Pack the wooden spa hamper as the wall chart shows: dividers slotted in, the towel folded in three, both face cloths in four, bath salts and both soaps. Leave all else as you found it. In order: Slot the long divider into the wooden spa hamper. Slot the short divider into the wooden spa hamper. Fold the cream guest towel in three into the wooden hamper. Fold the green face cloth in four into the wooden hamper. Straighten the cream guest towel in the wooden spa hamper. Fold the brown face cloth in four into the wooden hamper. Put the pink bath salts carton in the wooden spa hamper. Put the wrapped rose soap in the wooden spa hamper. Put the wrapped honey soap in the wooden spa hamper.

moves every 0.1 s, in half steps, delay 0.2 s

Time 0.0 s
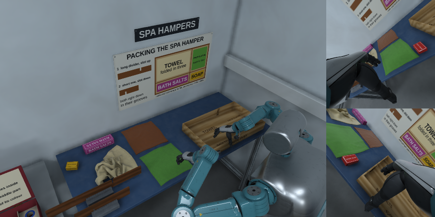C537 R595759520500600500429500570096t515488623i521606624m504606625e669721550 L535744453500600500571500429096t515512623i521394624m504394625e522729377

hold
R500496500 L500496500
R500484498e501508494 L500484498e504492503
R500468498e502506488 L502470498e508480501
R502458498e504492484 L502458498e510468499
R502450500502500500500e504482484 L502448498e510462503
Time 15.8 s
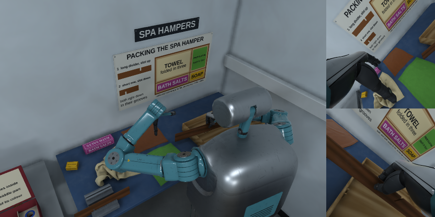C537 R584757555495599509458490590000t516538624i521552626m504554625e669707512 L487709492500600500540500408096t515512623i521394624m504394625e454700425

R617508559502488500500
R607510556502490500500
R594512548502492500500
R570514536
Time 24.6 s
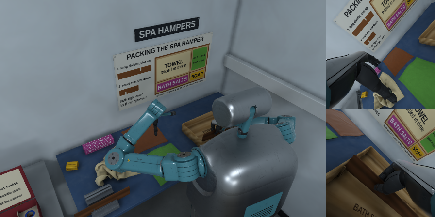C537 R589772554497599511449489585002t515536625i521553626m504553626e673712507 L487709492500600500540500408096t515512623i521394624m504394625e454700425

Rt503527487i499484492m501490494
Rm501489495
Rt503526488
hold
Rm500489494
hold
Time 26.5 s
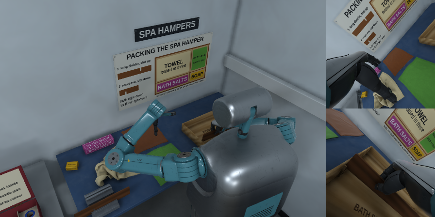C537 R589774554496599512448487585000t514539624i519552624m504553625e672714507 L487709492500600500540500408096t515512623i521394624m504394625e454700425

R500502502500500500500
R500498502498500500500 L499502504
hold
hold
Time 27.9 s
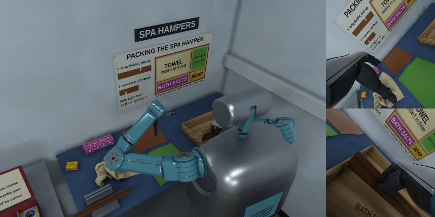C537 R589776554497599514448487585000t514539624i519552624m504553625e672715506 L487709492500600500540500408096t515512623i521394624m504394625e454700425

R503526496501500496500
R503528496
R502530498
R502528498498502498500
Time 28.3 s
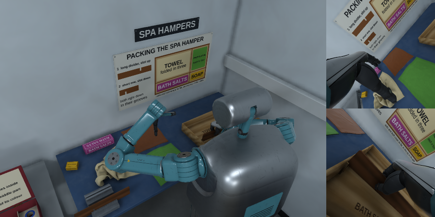C537 R589777554499599515448486584000t513540623i519552624m504553625e671716506 L487709492500600500540500408096t515512623i521394624m504394625e454700425

R502528498501502496500
R502530498
R502530498501500496500
R503528496
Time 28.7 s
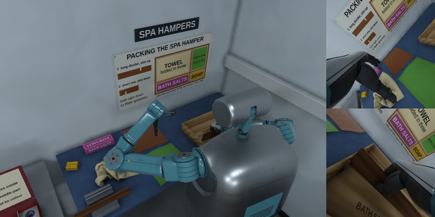C537 R589779554500599516448486584000t513540623i519552624m504553625e670717506 L487709492500600500540500408096t515512623i521394624m504394625e454700425

R503528496
R502530498498500498500
R502528498499500496500
R502528498
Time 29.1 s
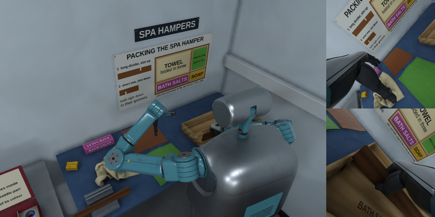C537 R589781554501598517448486584000t513540623i519552624m504553625e670718506 L487709492500600500540500408096t515512623i521394624m504394625e454700425

R502530498
R502528498
R502526498
R502528498
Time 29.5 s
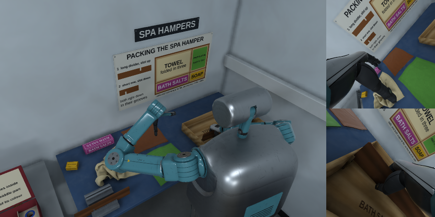C537 R589783554503598518448486584000t513540623i519552624m504553625e669719506 L487709492500600500540500408096t515512623i521394624m504394625e454700425

R500508502i500487494m501493497
R500506500502500500500
R500506500
Rm500493496
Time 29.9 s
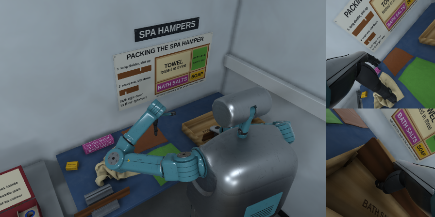C537 R589786553503599517448487584000t514545622i522547623m505549624e668720505 L487709492500600500540500408096t515512623i521394624m504394625e454700425

hold
hold
Rt505521490
R500508500
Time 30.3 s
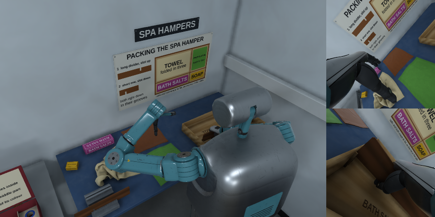C537 R589786554503599517448487585000t513546622i523547623m503549624e668720505 L487709492500600500540500408096t515512623i521394624m504394625e454700425

R500510500
hold
R502512498
R502514498
R502516498
R502516498
R503516496
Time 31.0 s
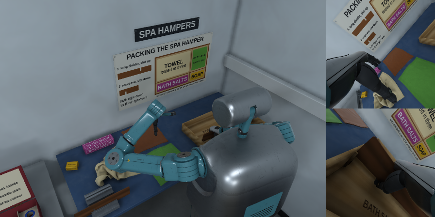C537 R589787554503599517448487585000t513546622i523547623m503549624e668721505 L487709492500600500540500408096t515512623i521394624m504394625e454700425

R503518496
R503520496
R505522497
R505522497t505519491i496490495
R505524497t503511495i497495498m501497499
R505526497t502504499i500499500m500499500
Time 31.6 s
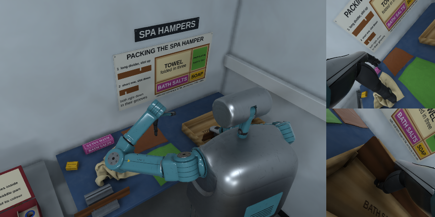C537 R589787554502599517448487585000t513546622i523547623m503549624e668721505 L487709492500600500540500408096t515512623i521394624m504394625e454700425

R505528497t503496501i503503501m500501501
R507530495
Rt501497500m500501500
R507530493
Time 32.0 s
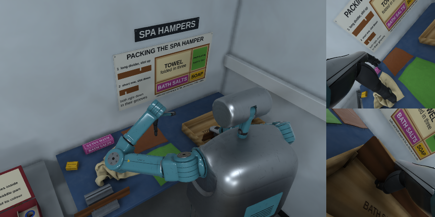C537 R588787554501599517448486584000t513543622i522551625m503550625e668721505 L487709492500600500540500408096t515512623i521394624m504394625e454700425

Rt501502500i500499500m500499500
Rt502512495i500492497m501496498
Rt503522490i499485493m501492496
Rt502517492i499488495m501494497
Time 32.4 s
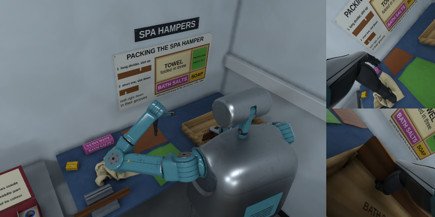C537 R588787554501599517448486584000t514543622i522551625m503550625e668721505 L487709492500600500540500408096t515512623i521394624m504394625e454700425

R507526493t502511495i496496498m500496498
R507520493t503519490i496494497m501494496
R507512493i497493496
R507502493
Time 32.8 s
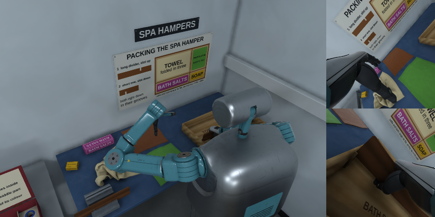C537 R588787554501599516448487585000t513546621i524547623m503549624e668721505 L487709492500600500540500408096t515512623i521394624m504394625e454700425

R505496495t503518491m500494497
R502492498i497495497
R500492500t502511494i498499499m500498499
Rt500496500i499510503m500507501
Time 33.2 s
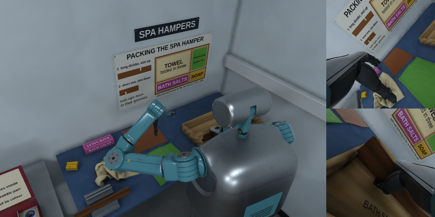C537 R589787553503599515448488585000t514547621i525545622m502548624e668721505 L487709492500600500540500408096t515512623i521394624m504394625e454700425

Rt499483502i499518504m501517503
Rt499481503i500517504m500516503
Rt500484503i500512502m501510501
Rt500493501i499505500
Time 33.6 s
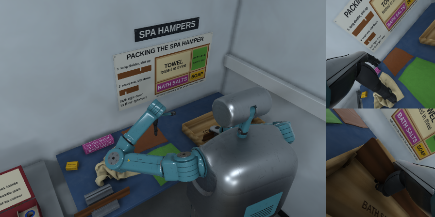C537 R589786553503598517448487584013t513533622i524561626m503562626e668720505 L487709492500600500540500408096t515512623i521394624m504394625e454700425

Rt501499500
R502500500t501502500i498500499
R508494503498500502500
R515484508497500504500e516480504
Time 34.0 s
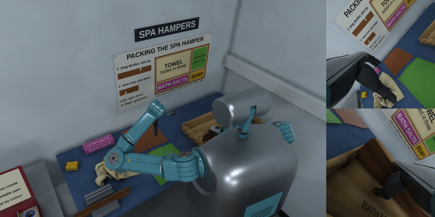C537 R589786553503598517448487584023t514527623i523566626m504565626e669720505 L487709492500600500540500408096t515512623i521394624m504394625e454700425

R524470516497500506500e525468506
R533460523495500505500t501501501i499499500m501499500
R542460528495500507500
R550468533495500507500
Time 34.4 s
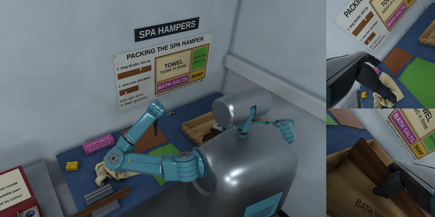C537 R594780556500599515448487585022t514528624i522565626m504565626e674714505 L487709492500600500540500408096t515512623i521394624m504394625e454700425

R561482541495500505500
R572496549497500504500
R580504552497500504500
R580506552
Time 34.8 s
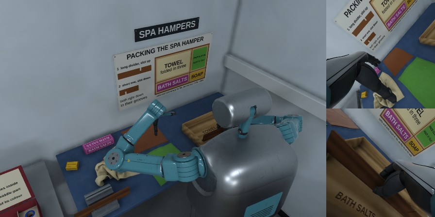C537 R607776565495599512449487585020t515529625i521564626m504564626e681707503 L487709492500600500540500408096t515512623i521394624m504394625e454700425

R579506554498500502500
R580508552497500504500
R581508554497500504500
R579508554
